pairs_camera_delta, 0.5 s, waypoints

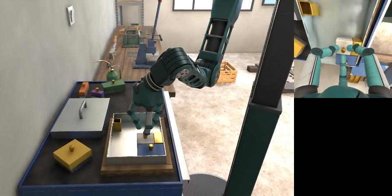R -6 94 712, -7 88 48, 92 24 -30, 24, tips 0 -20 152, 18 10 152, -18 10 153. Base. Camera 1485, 0 -87 -49

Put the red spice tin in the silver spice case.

position x=-1 y=-107 z=+145 rotation rx=+0.6 ry=+4.7 rz=+0.6 grip=+1 thumb thumb_x=+0 thumb_y=+0 thumb_z=+0 index index_x=+1 index_y=+0 index_z=+0 middle middle_x=+0 middle_y=+0 middle_z=+0 | base forward=+0 left=+0 turn_left=+0.0
